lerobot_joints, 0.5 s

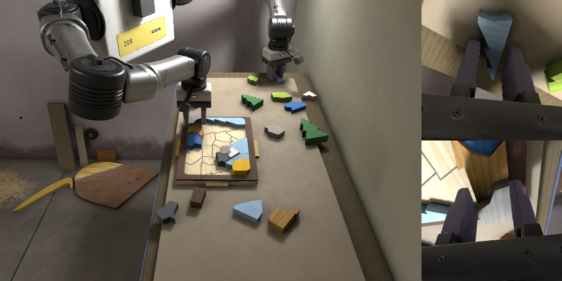R joints 92 31 -106 129 -99 78 -26, 357 -83 64, 1 -1 -100, -81 -58 0, 37. L joints 85 73 -104 125 78 -76 26, 388 347 37, 0 0 -100, -47 -88 0, 27. Torso joints 414. Base. Camera 915 -759 653, -47 64 -61, 80 60 0
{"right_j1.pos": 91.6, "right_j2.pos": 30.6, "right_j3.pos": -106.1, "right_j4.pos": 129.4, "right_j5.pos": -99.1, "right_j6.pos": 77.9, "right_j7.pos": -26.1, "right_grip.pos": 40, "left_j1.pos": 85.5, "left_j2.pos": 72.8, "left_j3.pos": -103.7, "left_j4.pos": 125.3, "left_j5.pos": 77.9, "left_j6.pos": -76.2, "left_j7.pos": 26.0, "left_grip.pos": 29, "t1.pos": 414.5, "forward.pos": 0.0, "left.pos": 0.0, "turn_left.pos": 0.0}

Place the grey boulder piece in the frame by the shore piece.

{"right_j1.pos": 90.8, "right_j2.pos": 31.0, "right_j3.pos": -106.3, "right_j4.pos": 129.4, "right_j5.pos": -100.2, "right_j6.pos": 77.1, "right_j7.pos": -26.2, "right_grip.pos": 33, "left_j1.pos": 85.1, "left_j2.pos": 72.7, "left_j3.pos": -103.9, "left_j4.pos": 125.2, "left_j5.pos": 77.6, "left_j6.pos": -75.8, "left_j7.pos": 26.1, "left_grip.pos": 29, "t1.pos": 414.5, "forward.pos": 0.1, "left.pos": 0.0, "turn_left.pos": 0.0}
